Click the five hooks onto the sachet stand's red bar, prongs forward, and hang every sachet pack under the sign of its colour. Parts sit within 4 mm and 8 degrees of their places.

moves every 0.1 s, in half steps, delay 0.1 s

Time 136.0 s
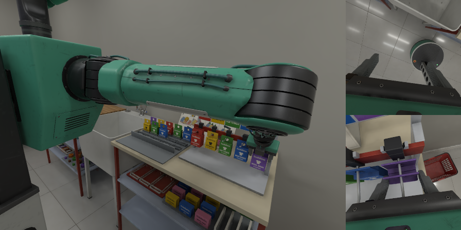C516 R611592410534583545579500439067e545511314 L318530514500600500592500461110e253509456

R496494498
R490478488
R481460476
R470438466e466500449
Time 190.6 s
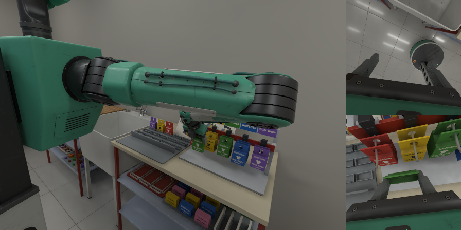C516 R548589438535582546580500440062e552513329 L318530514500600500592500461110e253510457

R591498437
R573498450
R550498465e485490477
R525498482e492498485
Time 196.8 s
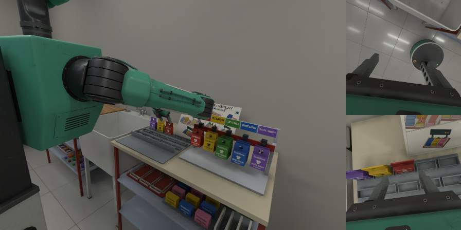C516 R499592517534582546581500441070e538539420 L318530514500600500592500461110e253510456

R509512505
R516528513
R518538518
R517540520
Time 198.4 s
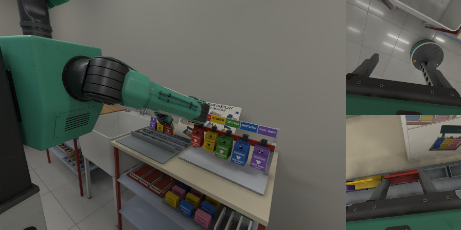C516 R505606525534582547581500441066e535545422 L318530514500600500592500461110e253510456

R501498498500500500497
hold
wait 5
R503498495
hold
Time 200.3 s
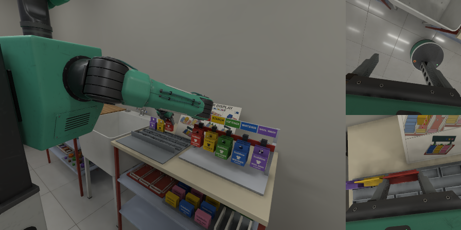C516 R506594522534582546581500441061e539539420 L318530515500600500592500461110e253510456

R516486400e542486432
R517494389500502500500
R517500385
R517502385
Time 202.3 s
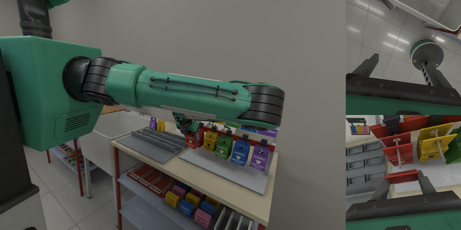C516 R537589449535582546579500439061e556520343 L318530514500600500592500461110e253510457

hold
R498500499
hold
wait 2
R509498509
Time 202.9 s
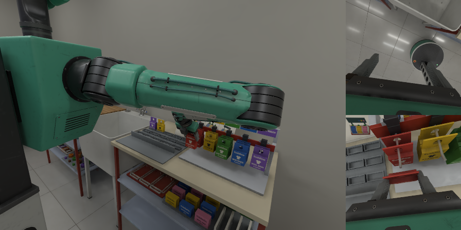C516 R537590449535582546579500439061e556520343 L318530514500600500592500461110e253510457

R517500520
R523504525
R521506524
R517510520500500500500
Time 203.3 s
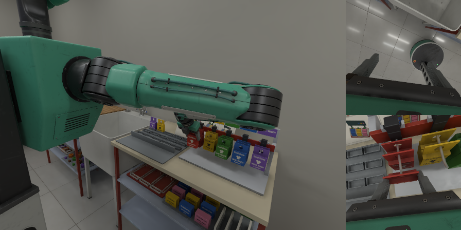C516 R540590452535582546579500439061e557521345 L318530514500600500592500461110e253510457

R511510514
R506506505
hold
hold
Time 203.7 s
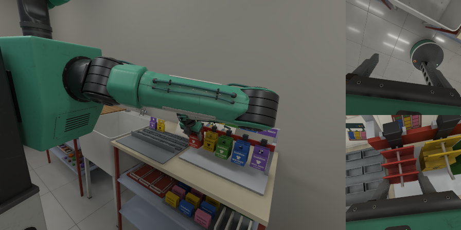C516 R543592456535582546579500439061e557522348 L318530514500600500592500461110e253510457

hold
R499498497500500500506
hold
hold
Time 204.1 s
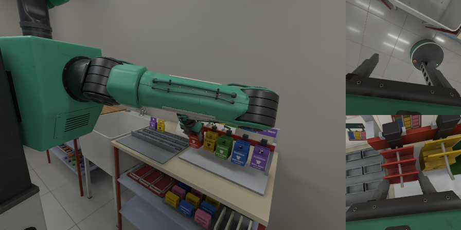C516 R543592456535582546579500439068e557522348 L318530514500600500592500461110e253510457

hold
R495488493
R487470482
R476448472
R467430465
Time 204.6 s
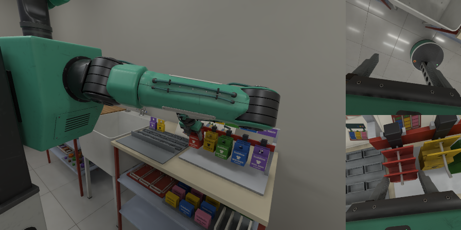C516 R541590455535582545579500439067e557521347 L318530515500600500592500461110e253510457

R457434482500500500503
R451452517e509504539
R444476556e515522589
R442494582e513532619
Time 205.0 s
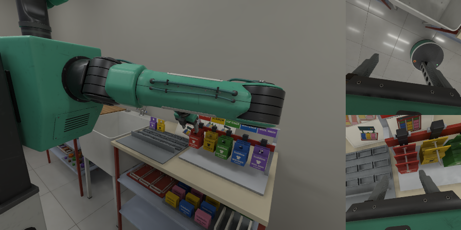C516 R533577452535582546579500439070e557519346 L318530514500600500592500461110e253510457

R438504594500498500500e504534635
R437508596
R436508593
R436510593
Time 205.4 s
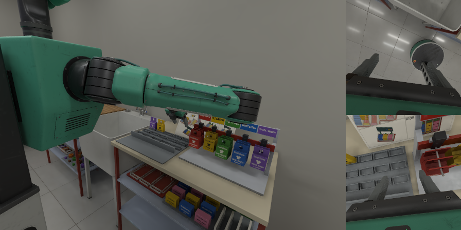C516 R521578471535582546580500440070e558526372 L318530515500600500592500461110e253510457

R439514592
R438516594500498500500e462524618
R439516592e455518612
R438516594e448518608
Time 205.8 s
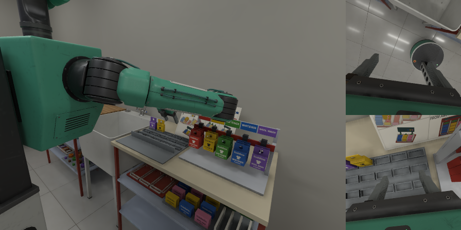C516 R508581491534582546580500440070e552532398 L318530514500600500592500461110e253510456

R438516594e442520603
R438516594e438518598
R441518591e435516590
R444524590
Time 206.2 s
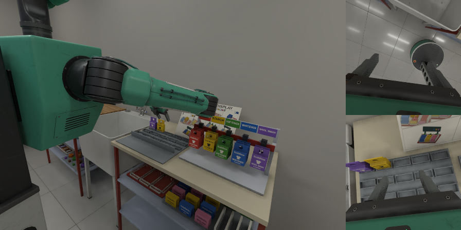C516 R494585511534582545580500440070e540536419 L318530514500600500592500461110e253510456

R452528579502498501500
R466526557
R484516530
R494506511
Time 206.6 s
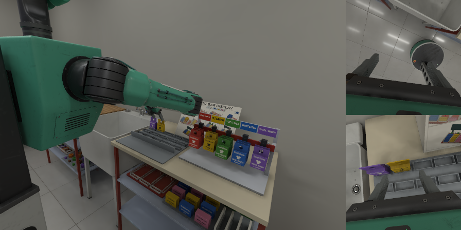C516 R484591528534582546580500441070e527539433 L317530515500600500592500461110e253510456

hold
hold
R502500496
hold
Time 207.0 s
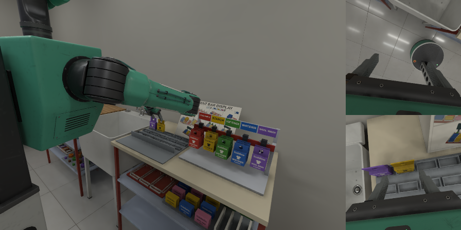C516 R483592529534582546581500441070e526540434 L318530514500600500592500461110e253510456

hold
R505498496
hold
hold
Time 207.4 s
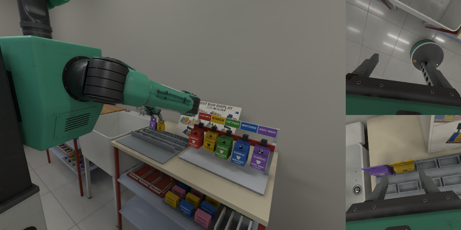C516 R483592529534582546581500441070e526540434 L318530515500600500592500461110e253510456

hold
R506514505
R512528515
R517538520
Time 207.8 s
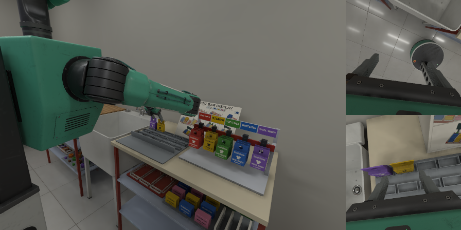C516 R484593530534582546581500441070e526540434 L318530514500600500592500461110e253510456

R517538520
R516536517
R514532516
R513528514
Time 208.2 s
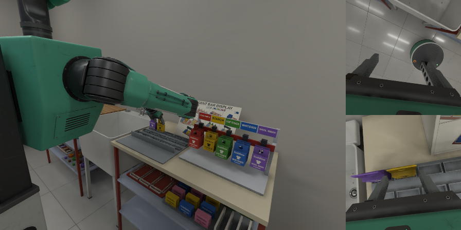C516 R487601534534582546581500441070e524544435 L318530515500600500592500461110e253510456

R511522513
R508512506
hold
hold
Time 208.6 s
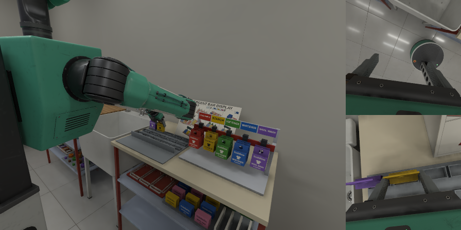C516 R489606537534582546581500441070e522546436 L318530515500600500592500461110e253510456

R502498496500500500497
R502498496500500500496
hold
R501498498500500500497
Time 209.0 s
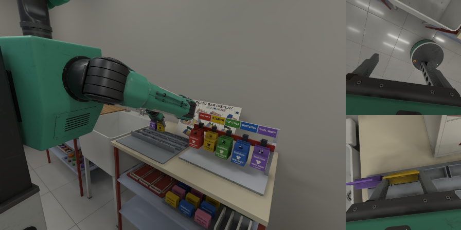C516 R489606537534582546581500441066e522546436 L318530514500600500592500461110e253510456

hold
R499498497500500500497
hold
hold
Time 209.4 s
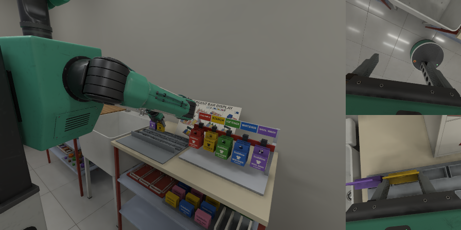C516 R489606537534582546581500441062e522546436 L318530514500600500592500461110e253510456

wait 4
R501496498
hold
hold
hold
R500476496
R502454492
R506430485e520464497
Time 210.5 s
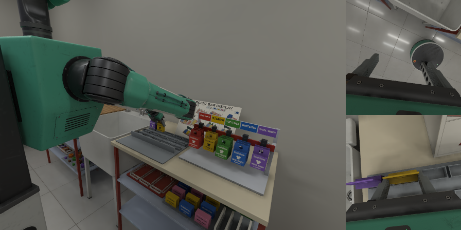C516 R489605537534582546581500441062e522545436 L318530515500600500592500461110e253510456

R508422471
R518436444
R526462419
R534484403500502500500
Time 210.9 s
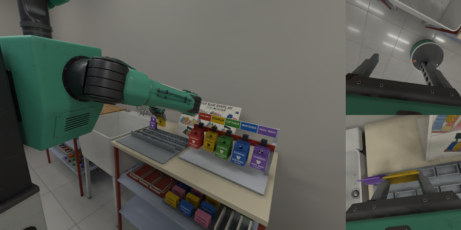C516 R491591531534582546581500441062e529538432 L318530515500600500592500461110e253510456

R537496393
R537502389
R536502386e554492413
R536500388
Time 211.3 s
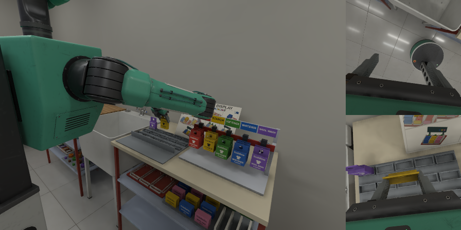C516 R498589511534582546580500440062e541538416 L318530514500600500592500461110e253510456

R537500389
R537502389
R538502387
R540502388
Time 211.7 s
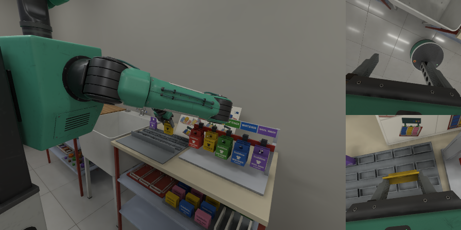C516 R505589488534582546580500440062e551536396 L318530514500600500592500461110e253510456

R542502389e525472391
R552500396
R563500404500502500500
R577500416
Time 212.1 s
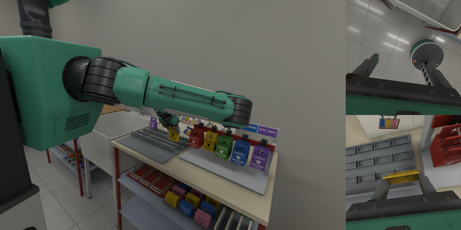C516 R514589466534582546580500440062e557530372 L318530514500600500592500461110e253510456

R586500425
R594498432
R597500435
R595498439
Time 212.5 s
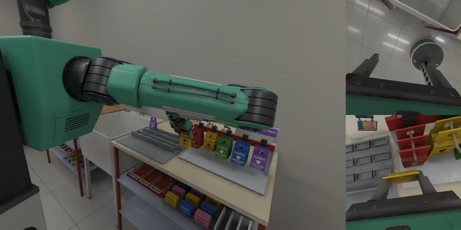C516 R532589450535582546580500440062e557521346 L318530514500600500592500461110e253510456

R589498440
R571498454500502500500
R551498468
R524498483
